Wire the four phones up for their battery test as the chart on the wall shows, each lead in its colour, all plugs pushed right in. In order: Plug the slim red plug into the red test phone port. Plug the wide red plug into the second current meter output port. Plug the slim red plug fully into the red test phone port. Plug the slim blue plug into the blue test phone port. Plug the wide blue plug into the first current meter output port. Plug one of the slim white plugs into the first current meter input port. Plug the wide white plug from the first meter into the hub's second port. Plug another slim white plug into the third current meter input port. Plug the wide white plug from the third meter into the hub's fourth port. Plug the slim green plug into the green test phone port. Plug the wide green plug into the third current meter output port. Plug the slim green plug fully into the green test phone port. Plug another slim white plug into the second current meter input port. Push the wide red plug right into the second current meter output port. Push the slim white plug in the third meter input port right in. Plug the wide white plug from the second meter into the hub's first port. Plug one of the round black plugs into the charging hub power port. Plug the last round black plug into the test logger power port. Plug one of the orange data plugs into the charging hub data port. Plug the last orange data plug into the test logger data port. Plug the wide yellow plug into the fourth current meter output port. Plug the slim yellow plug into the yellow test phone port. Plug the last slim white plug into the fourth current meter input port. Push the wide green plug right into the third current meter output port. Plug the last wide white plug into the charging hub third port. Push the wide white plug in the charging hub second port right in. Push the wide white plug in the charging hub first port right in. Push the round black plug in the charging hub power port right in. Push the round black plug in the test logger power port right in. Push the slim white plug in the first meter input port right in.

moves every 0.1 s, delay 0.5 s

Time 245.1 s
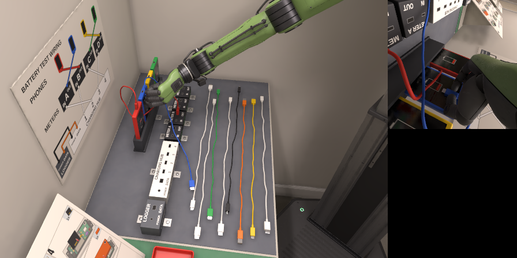C547 R458675454409535521481509402002t518534606i518557609m507544568r490541560e561608463

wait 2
Rt500507498i502493497
Rt501513494i503487493r500500499
Rt501519489i504482488m500500498r500500497
Rt501520489i504481488m500500497
R499499500r500501497
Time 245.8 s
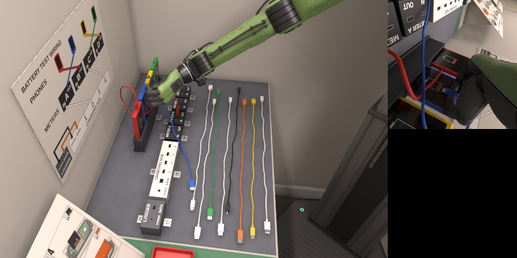C547 R458675454409535522481509402002t519534606i518557608m507544569r490541562e561608463

Rm500500497r500501497
Rm500500497
hold
hold
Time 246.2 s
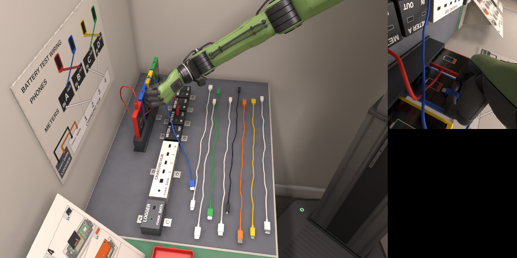C547 R458675454409535522481509402002t519534606i518557608m507544568r490541560e561608463

R501499500499501496500i504481487m500501499r500501499
R503498499498502493500
R504492499499501493500
R504484498501499495500t501515491i503484489m500500499
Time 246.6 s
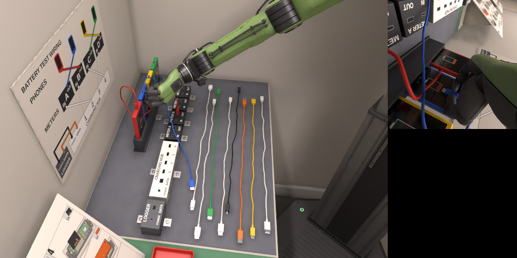C547 R458675454409535521481509402001t519534607i518557609m507544564r490542557e561608463

R502477498502499495500t501511494i502488492r500500499
R500475498501499495500t501509495i502490493
R498479498501500497500
R495486498
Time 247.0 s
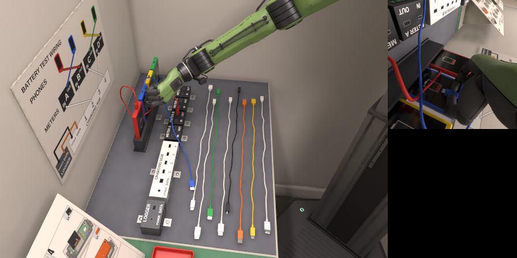C547 R458675454411541522479509403001t518534607i519557609m507545563r490543556e562606466

R491493499500501502500
R490499501499501504500
R492502501499501503500
R495503500499501503500
